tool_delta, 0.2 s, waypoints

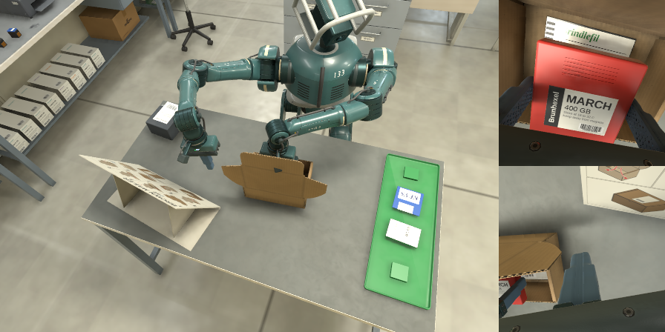R -213 860 591, 13 99 -10, -98 15 14, 0. L 17 950 620, 1 100 0, -96 1 27, 102. Base. Camera 1059, -8 83 56, 100 9 0

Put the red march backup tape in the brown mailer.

R500499500500500500501 L507503536500501500493 B500500500
